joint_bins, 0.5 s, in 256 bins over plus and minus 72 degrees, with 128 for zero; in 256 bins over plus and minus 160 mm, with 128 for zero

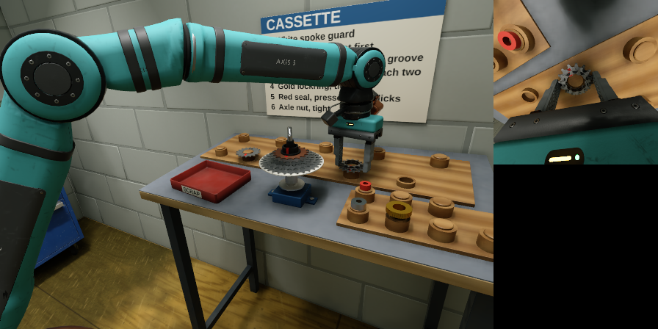R joints 0 27 74 0 79 -23, 923 5 42, 0 0 -100, -40 92 0, 61. Base. Camera 473 -503 351, 30 86 -41, 93 -37 -10

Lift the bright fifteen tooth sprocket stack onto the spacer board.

128 128 128 128 128 128 198 128 128 128
